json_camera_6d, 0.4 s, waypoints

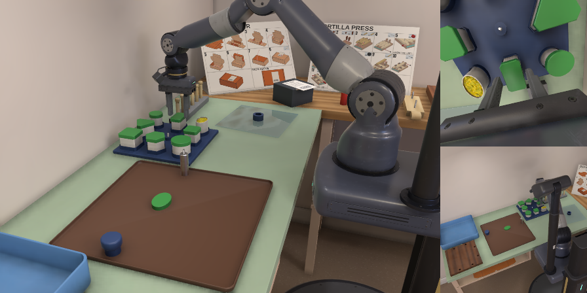R -136 -111 1294, -1 90 44, -95 -14 28, 45. Base. Camera 537, 0 -90 -44
{"arm": {"position": [-0.136, -0.111, 1.294], "rotation": [-0.318, 0.412, -0.854, -0.948, -0.145, 0.284], "gripper": 0.045}, "base": [0.000, 0.000, 0.000]}

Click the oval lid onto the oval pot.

{"arm": {"position": [-0.137, -0.125, 1.232], "rotation": [-0.318, 0.412, -0.854, -0.948, -0.144, 0.284], "gripper": 0.045}, "base": [0.000, 0.000, 0.000]}
